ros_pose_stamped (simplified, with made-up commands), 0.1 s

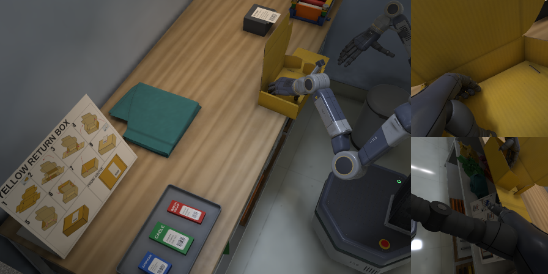R 308 -308 804, 0 -1 -100, 59 81 -1, 96, tips 122 1 31, 28 142 99, 4 153 102, -16 138 105, -33 115 94. L 528 36 820, 1 -31 -95, -99 11 -5, 78, tips 15 -2 125, 21 -95 126, 4 -96 125, -13 -96 122, -28 -95 107. Base. Camera 312 1185 2008, 27 -54 -79, -90 -44 -1
right_pose: {position: {x: 0.3082, y: -0.3076, z: 0.8039}, orientation: {x: 0.309, y: 0.951, z: -0.004, w: 0.003}}
right_gripper: {position: 0.0960}
right_thumb: {thumb_x: 0.1221, thumb_y: 0.0011, thumb_z: 0.0310}
right_index: {index_x: 0.0284, index_y: 0.1417, index_z: 0.0993}
right_middle: {middle_x: 0.0040, middle_y: 0.1534, middle_z: 0.1017}
right_ring: {ring_x: -0.0160, ring_y: 0.1376, ring_z: 0.1047}
right_little: {little_x: -0.0333, little_y: 0.1146, little_z: 0.0944}
left_pose: {position: {x: 0.5284, y: 0.0361, z: 0.8199}, orientation: {x: 0.658, y: -0.737, z: 0.120, w: 0.098}}
left_gripper: {position: 0.0781}
left_thumb: {thumb_x: 0.0155, thumb_y: -0.0020, thumb_z: 0.1253}
left_index: {index_x: 0.0214, index_y: -0.0948, index_z: 0.1255}
left_middle: {middle_x: 0.0041, middle_y: -0.0956, middle_z: 0.1252}
left_ring: {ring_x: -0.0126, ring_y: -0.0959, ring_z: 0.1218}
left_little: {little_x: -0.0277, little_y: -0.0953, little_z: 0.1069}
base: {forward: 0.0000, left: 0.0000, turn_left: 0.000}

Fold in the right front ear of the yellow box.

right_pose: {position: {x: 0.3091, y: -0.3074, z: 0.8031}, orientation: {x: 0.308, y: 0.951, z: -0.005, w: 0.000}}
right_thumb: {thumb_x: 0.1217, thumb_y: 0.0004, thumb_z: 0.0317}
right_index: {index_x: 0.0283, index_y: 0.1441, index_z: 0.0963}
right_middle: {middle_x: 0.0039, middle_y: 0.1537, middle_z: 0.1016}
right_ring: {ring_x: -0.0166, ring_y: 0.1378, ring_z: 0.1049}
right_little: {little_x: -0.0338, little_y: 0.1150, little_z: 0.0941}
left_pose: {position: {x: 0.5259, y: 0.0350, z: 0.8063}, orientation: {x: 0.659, y: -0.736, z: 0.113, w: 0.108}}
left_gripper: {position: 0.0813}
left_thumb: {thumb_x: 0.0130, thumb_y: 0.0015, thumb_z: 0.1243}
left_index: {index_x: 0.0214, index_y: -0.0949, index_z: 0.1255}
left_middle: {middle_x: 0.0041, middle_y: -0.0958, middle_z: 0.1252}
left_ring: {ring_x: -0.0136, ring_y: -0.0943, ring_z: 0.1218}
left_little: {little_x: -0.0279, little_y: -0.0969, little_z: 0.1066}
base: {forward: -0.0001, left: 0.0000, turn_left: 0.000}
